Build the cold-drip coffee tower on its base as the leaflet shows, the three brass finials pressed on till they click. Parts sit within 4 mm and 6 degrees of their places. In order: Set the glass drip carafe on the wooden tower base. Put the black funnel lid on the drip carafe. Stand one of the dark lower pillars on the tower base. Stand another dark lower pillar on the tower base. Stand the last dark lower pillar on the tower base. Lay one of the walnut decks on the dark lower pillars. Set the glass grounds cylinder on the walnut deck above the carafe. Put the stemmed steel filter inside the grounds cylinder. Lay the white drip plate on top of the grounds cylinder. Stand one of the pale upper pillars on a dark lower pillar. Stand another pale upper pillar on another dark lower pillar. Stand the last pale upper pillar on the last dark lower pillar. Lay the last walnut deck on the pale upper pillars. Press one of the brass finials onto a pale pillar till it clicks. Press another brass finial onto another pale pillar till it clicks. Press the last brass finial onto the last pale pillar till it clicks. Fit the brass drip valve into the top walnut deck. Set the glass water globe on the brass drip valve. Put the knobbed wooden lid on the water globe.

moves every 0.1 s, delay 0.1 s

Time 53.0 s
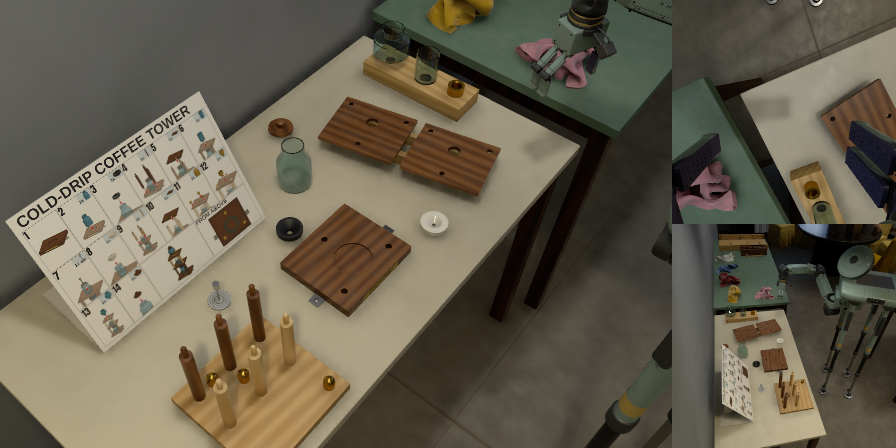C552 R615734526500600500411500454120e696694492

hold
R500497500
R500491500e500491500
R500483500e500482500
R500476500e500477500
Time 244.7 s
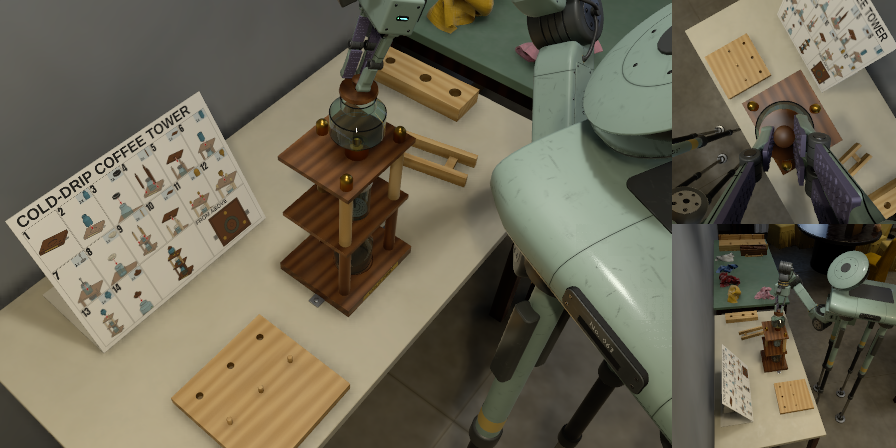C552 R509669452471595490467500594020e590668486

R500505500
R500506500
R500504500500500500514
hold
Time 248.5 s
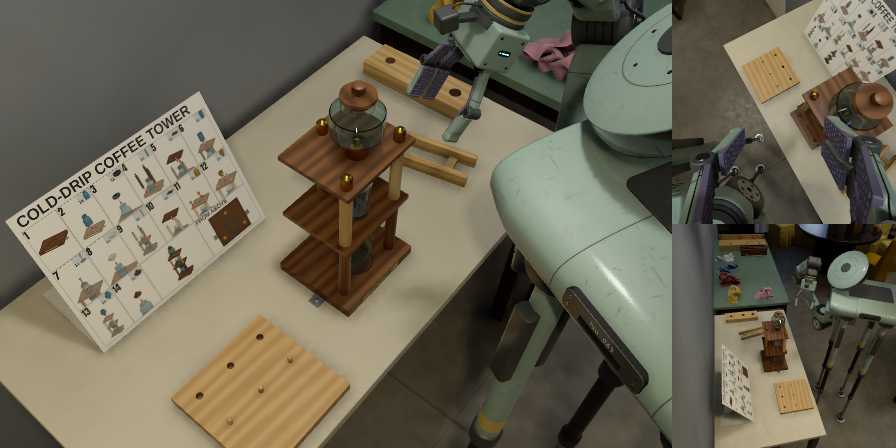C552 R533660424459590485467500594080e605666481

done
